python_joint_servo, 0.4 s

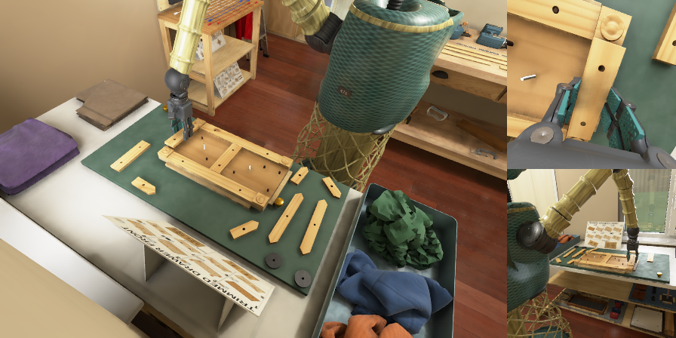R joints 138 22 -6 109 -25 -23 -12, 694 -409 75, 8 2 -100, 25 -97 0, 44. Torso joints 613. Base. Camera 1118 338 825, -50 -41 -76, -69 72 7
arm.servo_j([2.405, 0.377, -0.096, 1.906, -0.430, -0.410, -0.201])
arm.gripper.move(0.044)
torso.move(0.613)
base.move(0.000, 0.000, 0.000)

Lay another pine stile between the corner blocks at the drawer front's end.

arm.servo_j([2.359, 0.370, -0.076, 1.858, -0.442, -0.492, -0.182])
arm.gripper.move(0.034)
torso.move(0.615)
